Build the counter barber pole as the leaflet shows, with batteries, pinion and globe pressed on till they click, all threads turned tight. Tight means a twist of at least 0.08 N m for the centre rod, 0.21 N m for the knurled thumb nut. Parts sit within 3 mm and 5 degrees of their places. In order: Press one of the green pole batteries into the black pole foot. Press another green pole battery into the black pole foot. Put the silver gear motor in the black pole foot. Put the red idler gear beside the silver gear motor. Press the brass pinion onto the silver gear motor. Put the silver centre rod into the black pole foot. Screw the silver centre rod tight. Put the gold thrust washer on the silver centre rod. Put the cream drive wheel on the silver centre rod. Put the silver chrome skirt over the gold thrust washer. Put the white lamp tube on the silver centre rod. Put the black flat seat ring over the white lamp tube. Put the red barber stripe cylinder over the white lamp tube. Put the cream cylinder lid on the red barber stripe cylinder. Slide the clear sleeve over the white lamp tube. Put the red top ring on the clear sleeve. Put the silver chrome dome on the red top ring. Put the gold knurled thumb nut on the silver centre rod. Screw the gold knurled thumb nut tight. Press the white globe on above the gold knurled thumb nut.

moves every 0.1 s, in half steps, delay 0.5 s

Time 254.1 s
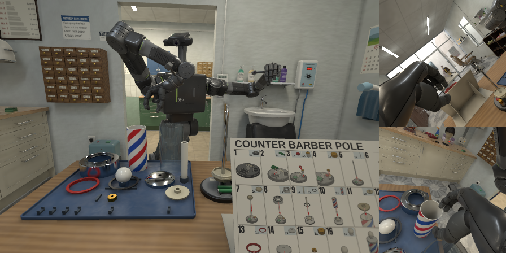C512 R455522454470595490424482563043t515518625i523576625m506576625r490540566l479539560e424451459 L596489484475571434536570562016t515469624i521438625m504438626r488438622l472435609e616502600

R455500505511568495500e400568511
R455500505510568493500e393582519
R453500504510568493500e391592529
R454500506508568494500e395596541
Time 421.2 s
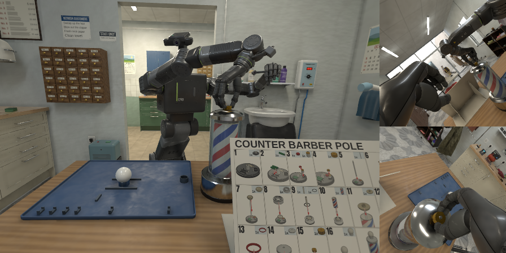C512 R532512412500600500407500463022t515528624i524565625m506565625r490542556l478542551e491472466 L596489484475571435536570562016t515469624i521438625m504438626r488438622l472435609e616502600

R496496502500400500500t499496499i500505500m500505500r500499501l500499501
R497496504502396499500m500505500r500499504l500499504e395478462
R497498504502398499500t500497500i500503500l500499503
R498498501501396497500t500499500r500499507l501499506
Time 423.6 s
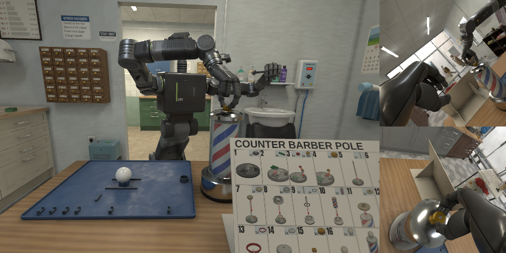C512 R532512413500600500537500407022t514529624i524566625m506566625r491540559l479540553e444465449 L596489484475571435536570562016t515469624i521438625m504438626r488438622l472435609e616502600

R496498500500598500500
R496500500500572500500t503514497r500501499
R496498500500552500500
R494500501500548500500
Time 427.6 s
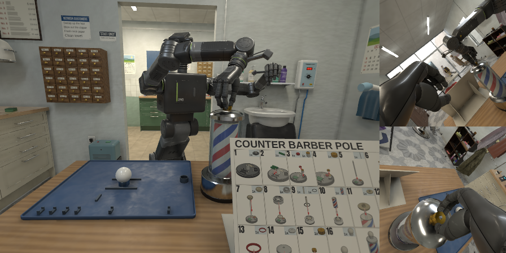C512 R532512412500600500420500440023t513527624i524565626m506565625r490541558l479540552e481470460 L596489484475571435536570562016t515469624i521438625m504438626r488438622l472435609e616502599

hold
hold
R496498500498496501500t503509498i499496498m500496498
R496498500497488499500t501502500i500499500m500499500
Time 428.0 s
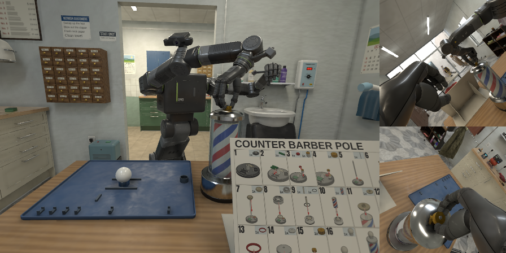C512 R532512412499600500407499464022t514527624i524564626m507564625r490543556l478541551e491473466 L596489484475571435536570562016t515469624i521438625m504438626r488438622l472435609e616502599

R496498500499474498500t500499500i500501500m500501500
R496498500501460497500t500499500i500501500m500502500e443470468
R497498499502434499500t500499500i500502500m500502500
R498498501500414500500t500498500i500503500m500503500
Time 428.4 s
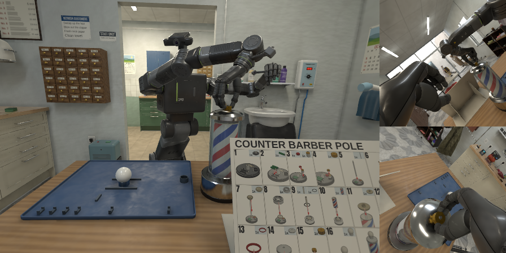C512 R532512412499600500407499463023t514527624i524564626m507564625r490543556l478542551e491472466 L596489484475571435536570562016t515469624i521438625m504438626r488438622l472435609e616502599

R496496502500402500500t500495500i500507500m500505500r500499502l500499501e398464463
R496496505499398498500t501496500i500505500m500505500r500497503l501498505e393484458
R496496502501398497500t501498500r500498506l500499504
R498498501501398497500t501501500r500499504l501498504
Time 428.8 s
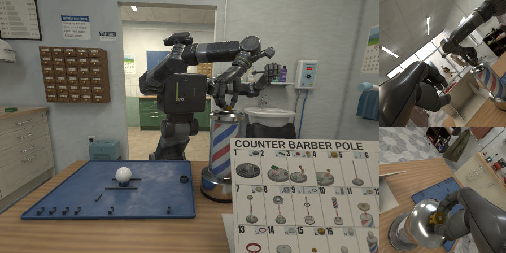C512 R531513412500600500416500447027t514524624i524566626m507566625r490543556l478542551e480467461 L596489484475571434536570562016t515469624i521438625m504438626r488438622l472435609e616502599

R498498501500398500500l500499504
R496498502500398500500r500500502l501499504
R496498502500398500500r500500502l500501503
R496500500502400499500t500503500i499496500m500498500r500500504l500500502
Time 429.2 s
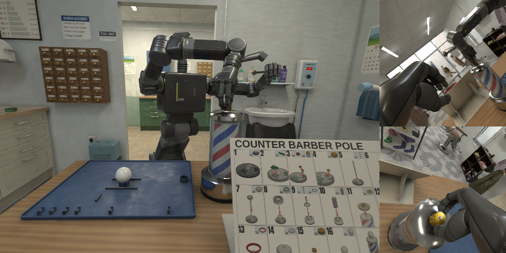C512 R531512412500600500472500404036t514520624i524572626m507572625r490540559l478540554e460462453 L596489484475571434536570562016t515469624i521438625m504438626r488438622l472435609e616502600

R497500499502406499500t500505500i499494500m500492500l500500501
R497500499501420497500t500505500i500494500m500495500
R497498499501444497500t500504500i500494500m500495500
R498498501501466497500t500504500i500497500
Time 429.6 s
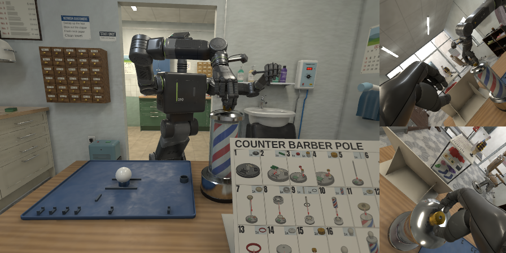C512 R532512412500600500538500407035t515522624i524572626m507572625r490540563l479539558e443465449 L596489483475571435536570562016t515469624i521438625m504438626r488438622l472435609e616502600

R498498501500488500500t500503499i500498499
R496500502500504500500t500509497i499495498m500496498r500500498l501501498
R496500502500522500500t501514496i499493498m500494498r500500497
R496498502500540500500i499493498l501501497
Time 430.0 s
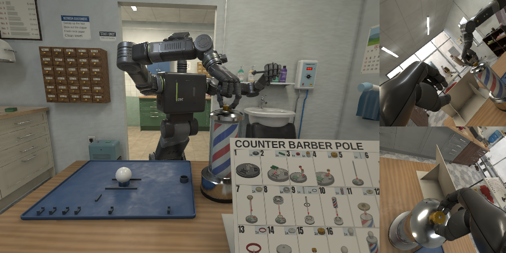C512 R532512412500600500578500437026t515526624i524567626m506566625r490540566l478539559e436473446 L596489483475571435536570562016t515469624i521438625m504438626r488438622l472435609e616502600

R496498502500568500500t501514497i499493498m499494498r500500497
R496498502500596500500r500500497l500500498e549448520
R498498501500614500500m499493497l500500498
R498498501500622500500t503513497r500500497l500500498
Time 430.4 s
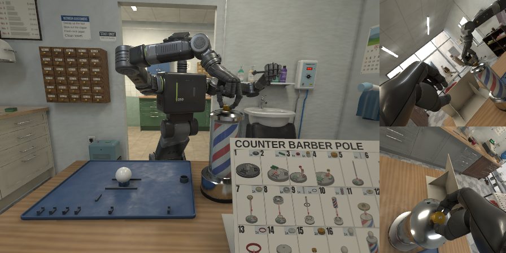C512 R532512412500600500581500442023t515527624i524565625m506565625r490541565l479539558e435473446 L596489483475571435536570562016t515469624i521438625m504438626r488438622l472435609e616502600

R497498499500624500500
R497498499500624500500i499493498r500501497l500501498
R497498499500626500500
R496498502501622502500
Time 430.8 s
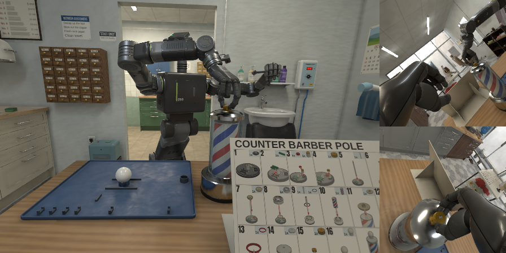C512 R532512412500600500546500411022t514528624i524565625m506565625r490540561l479540556e443465449 L596489483475571435536570562016t515469624i521438625m504438626r488438622l472435609e616502600

R496496502501600502500m500494498r500501498l500501498
R496496502501574502500
R496498500500558500500
R494500501500552500500
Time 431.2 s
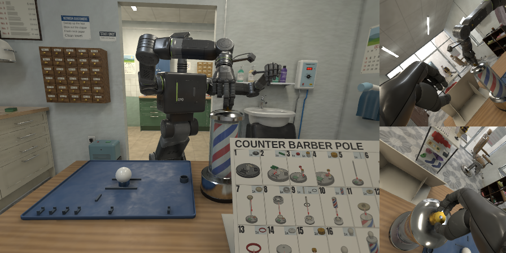C512 R532512412501600500459500409022t514527624i524565625m506564625r490541558l478541553e464463454 L596489484475571435536570562016t515469624i521438625m504438626r488438622l472435609e616502600

R496498500500546500500e573526546
R496496502498530501500
R498496501
hold
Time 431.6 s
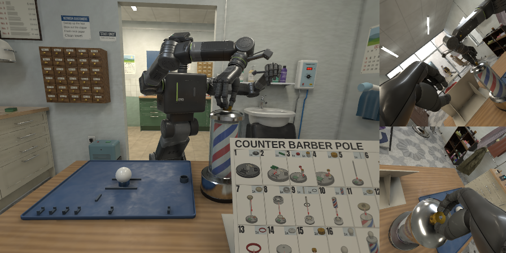C512 R532512412500600500417500445022t514527624i524565625m506565625r490542556l478542551e481469460 L596489483475571435536570562016t515469624i521438625m504438626r488438622l472435609e616502599

hold
Rm500495498r499501500
R496498502502494499500t501506498i499497499m500497499r500501500
R496498502502488499500t500499500i500501500m500501500r500499500
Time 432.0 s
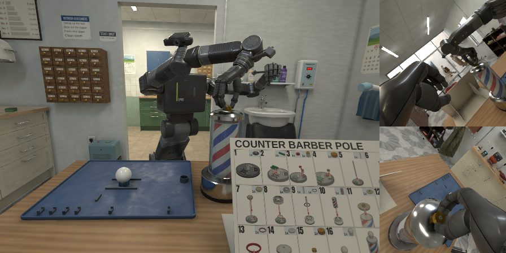C512 R532512412500600499407500464022t514528624i524565625m506564625r490542556l478542551e490472466 L596489484475571435536570562016t515469624i521438625m504438626r488438622l472435609e616502599

R495498503502474499500r500499500
R495498503500460500500t500499500i500502500m500502500e449478466
R496498500500436500500t500498500i500502500m500502500
R497496499500414500500t499497500i500503500m500504500
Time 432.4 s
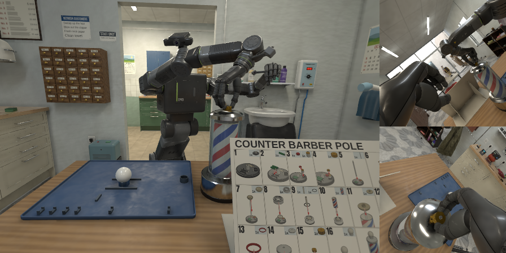C512 R532512412500600499407500464022t514527624i524565625m506565625r490542556l478542551e490472466 L596489484475571435536570562016t515469624i521438625m504438626r488438622l472435609e616502599

R496496502500400500500t500496500i500504500m500505500r500499502l500499501
R496498505502398499500i500504500r500499506l501498505e394484460
R497498504502398499500t501499500r500499505l500498504
R498498501501398497500m501501500l501498504
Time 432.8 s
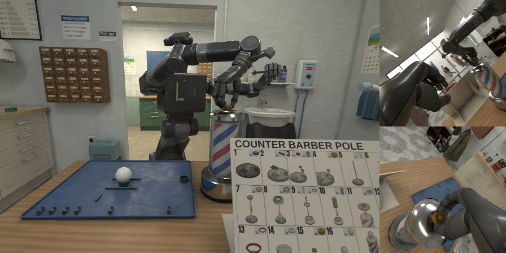C512 R532513412500600500419500441027t515525624i524567625m506567625r490542556l478542551e480467460 L596489484475571435536570562016t515469624i521438625m504438626r488438622l472435609e616502599

R498498501499396498500r500500502l501498503
R496498502500398500500r500500502l501499503
R496498502500398500500r500500502
R497500499502400499500t500503500i500497500m500498500r500500503l500501502
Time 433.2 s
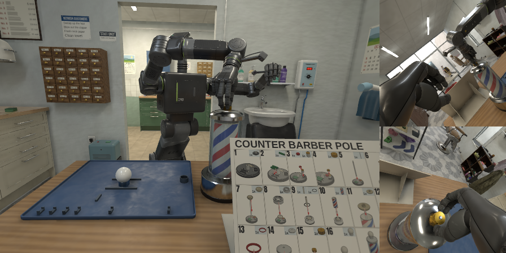C512 R531512413499600500464500407035t515521624i524571625m506571625r490540560l478540554e461463453 L596489484475571434536570562016t515469624i521438625m504438626r488438622l472435609e616502600

R497500499502408499500t500505500i500492500m500492500r500500503
R496500497502420499500t500505500i500495500m500495500
R497498499501444497500t500505500i499495500m500495500
R498498501501466497500t500504500i499500500m499500500
